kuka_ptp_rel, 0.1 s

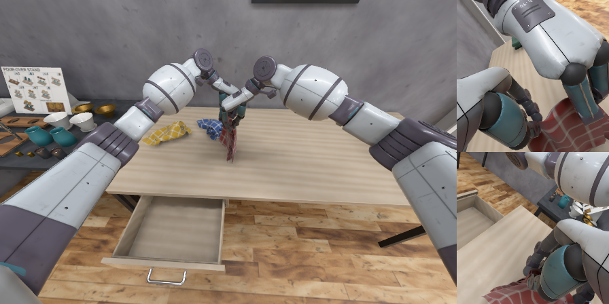R joints 98 30 -71 84 105 -72 -48, 746 18 1045, 0 5 -100, -12 99 5, 0, tips 17 52 151, 33 66 154, 6 69 154. L joints 91 22 -51 68 88 -83 -47, 847 27 1044, -2 -3 -100, -10 99 -3, 0, tips 23 -52 151, 33 -69 154, 6 -65 152. Torso joints 483. Base. Head 3 46. Camera 195 4 1448, 70 4 -72, 5 -100 0

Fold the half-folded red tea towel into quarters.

; hold
